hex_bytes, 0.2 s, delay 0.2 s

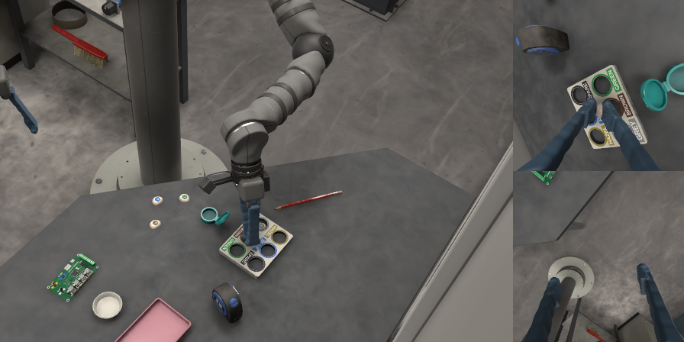R -463 1052 879, 0 100 0, -96 0 -29, 124. L 78 1211 742, 12 90 -42, -24 44 86, 9. Camera 2048, 6 79 61, 100 -7 0

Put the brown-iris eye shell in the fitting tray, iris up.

80080080080080080000080280380C8007F37E6E17
